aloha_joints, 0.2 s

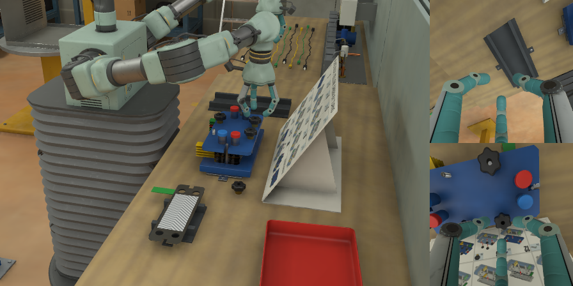R joints 110 25 -95 88 -107 114 157, 512 -99 131, -3 4 -100, 66 75 0, 44, tips 0 -30 146, 26 15 147, -26 16 147. L joints 127 41 -103 86 -110 130 -92, 492 267 236, 0 0 -100, 0 -100 0, 44, tips 0 30 147, 26 -15 146, -26 -15 146. Torso joints 248. Base. Camera 684 -1395 692, -19 87 -46, 97 22 1
[2.222, 0.717, -1.802, 1.500, -1.926, 2.275, -1.613, 0.31, 0.000, 0.030, 0.147, 0.026, -0.015, 0.146, -0.026, -0.015, 0.146, 1.925, 0.433, -1.661, 1.536, -1.864, 1.985, 2.744, 0.31, 0.000, -0.030, 0.146, 0.026, 0.015, 0.147, -0.026, 0.016, 0.147, 0.248, 0.000, 0.000, 0.000]

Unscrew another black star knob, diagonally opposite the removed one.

[2.222, 0.717, -1.801, 1.501, -1.926, 2.275, -1.612, 0.31, 0.000, 0.030, 0.147, 0.026, -0.015, 0.147, -0.025, -0.015, 0.147, 1.870, 0.435, -1.650, 1.569, -1.882, 1.933, 2.870, 0.31, 0.000, -0.030, 0.146, 0.025, 0.015, 0.147, -0.026, 0.016, 0.147, 0.249, 0.000, 0.000, 0.000]
